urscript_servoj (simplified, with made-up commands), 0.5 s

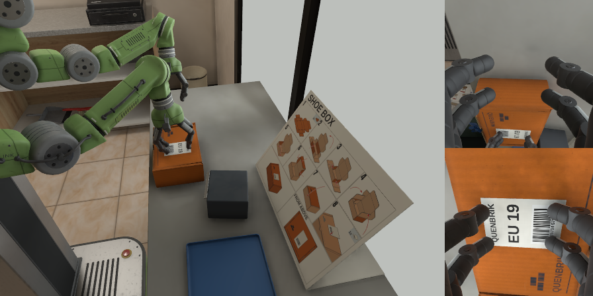R joints -38 -10 65 56 128 131 -10, 450 66 90, 13 -1 -99, -99 1 -13, 54, tips 19 -35 147, 18 35 146, -18 35 146, -18 -35 147. L joints 28 -16 83 39 137 148 -83, 457 323 116, 0 -31 -95, 100 0 0, 48, tips 18 32 147, 18 -32 147, -18 -32 147, -18 32 146. Torso joints 720. Base. Camera 467 -672 658, 13 76 -63, 98 -19 -2
right: servoj([-0.6660, -0.1828, 1.1264, 0.9715, 2.2254, 2.2819, -0.1752])
right: rq_move(146)
right: set_thumb([0.019, -0.035, 0.147])
right: set_index([0.018, 0.035, 0.146])
right: set_middle([-0.018, 0.035, 0.146])
right: set_ring([-0.018, -0.035, 0.147])
left: servoj([0.4941, -0.2860, 1.4492, 0.6752, 2.3876, 2.5880, -1.4487])
left: rq_move(159)
left: set_thumb([0.018, 0.032, 0.147])
left: set_index([0.018, -0.032, 0.147])
left: set_middle([-0.018, -0.032, 0.147])
left: set_ring([-0.018, 0.032, 0.146])
set_torso([0.720])
set_base([0.000, 0.000, 0.0000])

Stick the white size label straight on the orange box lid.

right: servoj([-0.6641, -0.1774, 1.0964, 0.9796, 2.2488, 2.2498, -0.1537])
right: rq_move(145)
right: set_thumb([0.018, -0.035, 0.146])
right: set_index([0.018, 0.036, 0.147])
right: set_middle([-0.018, 0.035, 0.147])
left: servoj([0.4936, -0.2747, 1.4419, 0.6687, 2.3887, 2.5867, -1.4473])
left: set_thumb([0.018, 0.031, 0.147])
left: set_index([0.018, -0.031, 0.147])
left: set_ring([-0.018, 0.032, 0.147])
set_base([0.000, 0.000, 0.0002])
